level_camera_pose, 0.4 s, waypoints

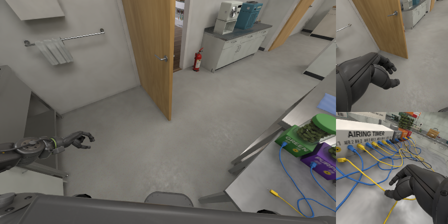R 683 616 -99, 25 92 29, 76 0 -65, 7, tips 13 25 105, 13 53 105, 5 37 63, -8 34 56, -18 33 50. L -380 517 234, 38 93 1, 2 0 -100, 21, tips 12 -22 105, 20 -56 106, 5 -56 105, -8 -34 56, -18 -33 50. Base. Head 4 50. Camera 657, 0 77 64, 100 0 0
R671654225525592529576500435007t500500500i500500500m500500500r500500500l500500500 L405629308538593501502500400021t500500500i500500500m500500500r500500500l500500500 B500500500 E500500

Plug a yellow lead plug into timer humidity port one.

R672662227525593529576500435008m499500500r500501499l500499500 L405629309538593501502500400021i499499500r500500499l501500499
